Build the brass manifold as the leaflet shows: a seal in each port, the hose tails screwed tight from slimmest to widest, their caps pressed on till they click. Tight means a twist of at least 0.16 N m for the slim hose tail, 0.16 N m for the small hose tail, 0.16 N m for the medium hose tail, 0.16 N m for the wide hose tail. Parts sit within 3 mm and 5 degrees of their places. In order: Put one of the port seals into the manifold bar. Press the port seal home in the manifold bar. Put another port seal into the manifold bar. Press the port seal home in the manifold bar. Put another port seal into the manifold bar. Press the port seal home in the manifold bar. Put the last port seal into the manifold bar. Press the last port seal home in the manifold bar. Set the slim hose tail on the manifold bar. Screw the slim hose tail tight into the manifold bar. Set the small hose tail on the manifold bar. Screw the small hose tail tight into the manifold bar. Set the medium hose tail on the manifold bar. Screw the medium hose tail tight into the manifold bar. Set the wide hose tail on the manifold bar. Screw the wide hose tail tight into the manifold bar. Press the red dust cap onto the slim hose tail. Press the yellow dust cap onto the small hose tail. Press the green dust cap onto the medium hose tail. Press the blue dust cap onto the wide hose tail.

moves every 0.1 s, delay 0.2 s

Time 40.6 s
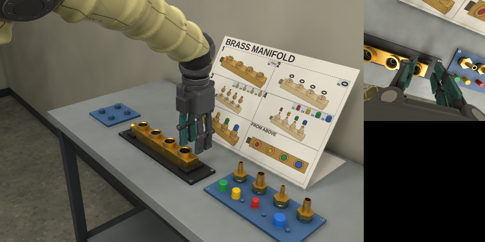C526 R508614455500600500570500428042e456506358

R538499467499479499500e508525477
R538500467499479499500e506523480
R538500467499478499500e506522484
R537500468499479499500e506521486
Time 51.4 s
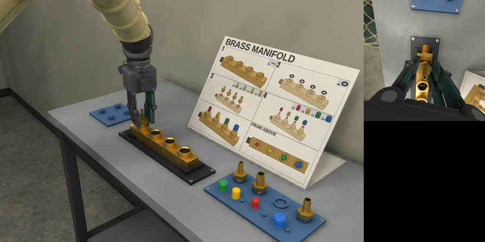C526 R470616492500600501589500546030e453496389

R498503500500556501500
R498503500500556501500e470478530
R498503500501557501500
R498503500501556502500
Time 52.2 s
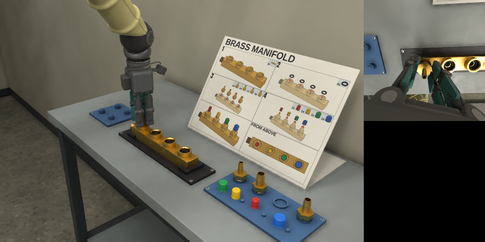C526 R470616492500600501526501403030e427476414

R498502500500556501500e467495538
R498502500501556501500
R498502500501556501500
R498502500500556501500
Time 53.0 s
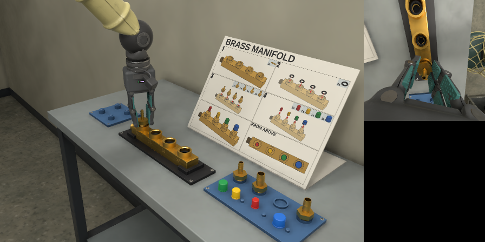C526 R470616492500600501403500474030e397473445

R498502500500539501500e491505514
R498502500500520501500
hold
hold
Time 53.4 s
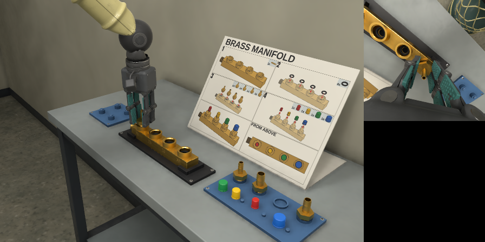C526 R470616492501600500412501547030e388476457

R498502500500501501515
R498502500500501501511
hold
hold
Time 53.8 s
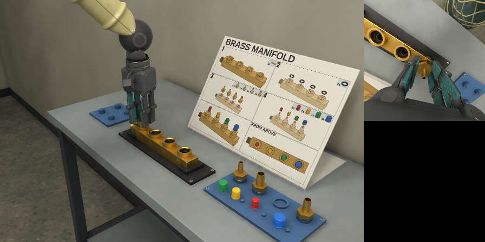C526 R470616492501600500417501556035e387476458

R500500500501497500500
R500500500500479500500
R500499500499458500500e525491469
R500499500500447499500
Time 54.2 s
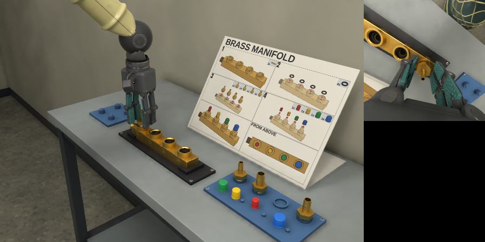C526 R469617492500600500416500555041e388476457

R501500499500445499500
R500500500499445499500
R500500501499445500500e534498462
R500499500499446500500
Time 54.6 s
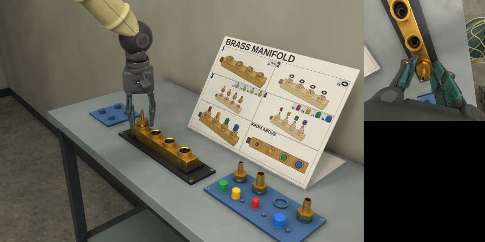C526 R470617492500600500401500486041e400472443

R500500499500446499500e535503462
R499500500500445499500
R500500501499445500500
R500500500499445500500e535513465
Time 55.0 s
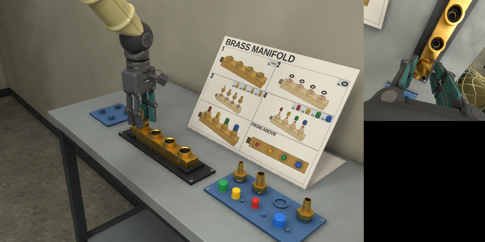C526 R469617492500600500445500416041e415472426

R500500500499446499500e535515464
R500500500499445499500
R500500500500445499500
R500500500500446500500e533522468
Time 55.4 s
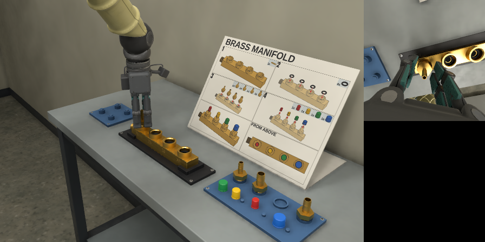C526 R469617492500600500515500401041e430478411

R499500500499446499500e533525470
R500500500499446499500
R500500500499445499500
R500500500499445499500e527527477
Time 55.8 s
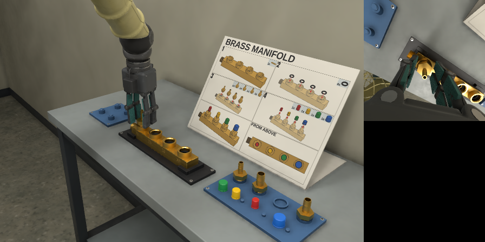C526 R469616492500600500583500445041e444487397

R499500500499445500500
R500500500499446500500
R500500500500445499500e521527483
R499500500500445499500
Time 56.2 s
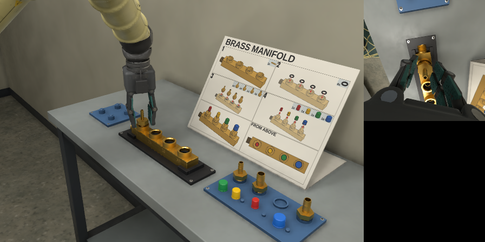C526 R469616492500600500594500535041e456499388

R499500500499445499500e518525487
R500500501499446499500
R500500501499447499500
R499500500500448500500e512521491
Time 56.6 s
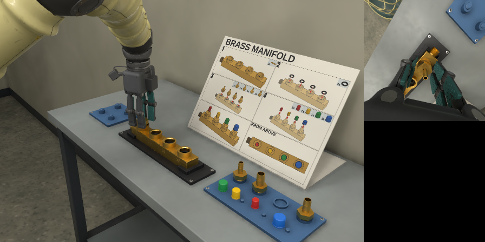C526 R469616492500600500537500593041e464510381

R499500500499448500500
R500500500499448499500e511520493
R500500500500448499500
R499500500500461500500
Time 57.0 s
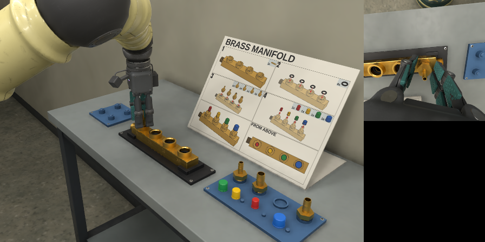C526 R469616492500600500459500591041e469518378

R499500500500482500500
hold
hold
R500499500500500500479
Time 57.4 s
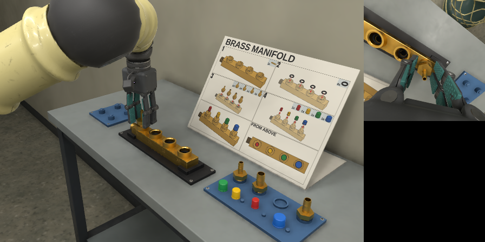C526 R470616492500600500418500557041e472523376

hold
hold
hold
R500500500500501500500
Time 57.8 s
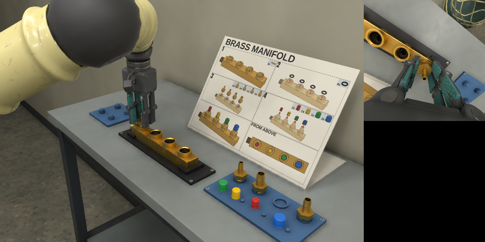C526 R469616492500600500417500555030e472523376

R499500500500514500500
R499500500500535500500e495490504
R499500500500549501500
R500500500501553501500
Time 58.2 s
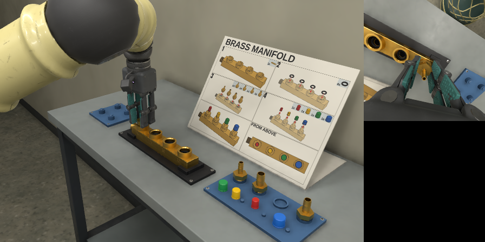C526 R469616492500600500426500568030e471522376

R500500500501553501500e490483506
R500500500501553501500
R500500500501553501500e488481507
R500500500501554501500
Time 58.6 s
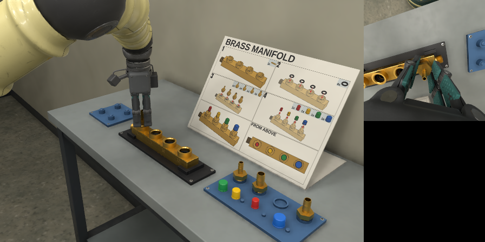C526 R469616492500600500487500599030e468515379

R500500500501555501500e485478511
R500500500500555501500
R500500500500555501500e481475515
R499500500500555501500
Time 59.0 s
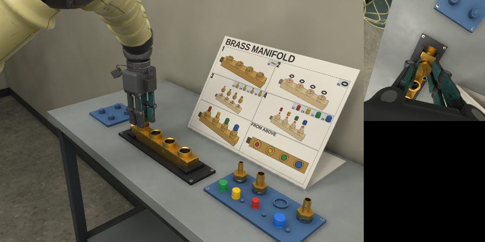C526 R470616492500600501571500570030e462506383

R499499499500555501500e477474518
R499499499500554501500
R499499499500555501500e473474523
R499499500500555501500
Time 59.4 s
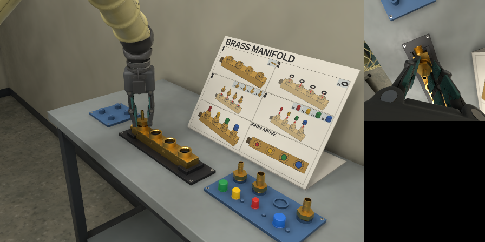C526 R470616492500600501600500494030e453495390

R499499500500555501500e470476528
R499499500500555501500
R499499500501555501500
R498499500501555501500e466481532
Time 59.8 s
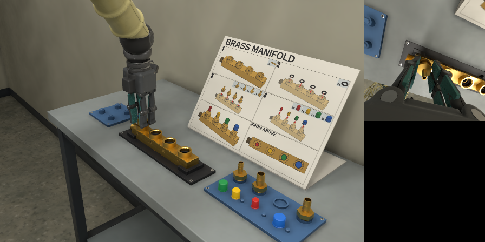C526 R470617492500600500563500422030e440484401

R498499500501555501500
R498499500501555501500e466487533
R498499501500555501500
R498499501500555501500
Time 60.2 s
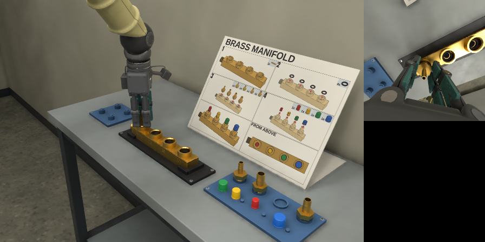C526 R470617492500600500484500401030e425476415

R498499501501554501500e467494535
R498499501501555501500e468497534
R499499500500555501500
R499499501500555501500e467503537
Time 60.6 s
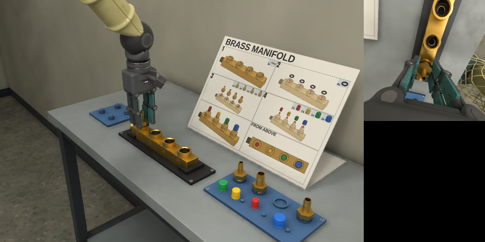C526 R470617492500600500416500446030e411472431

R499499501500554500500
R499499500500555500500e467508538
R499499501500546501500
R499499501500525500500
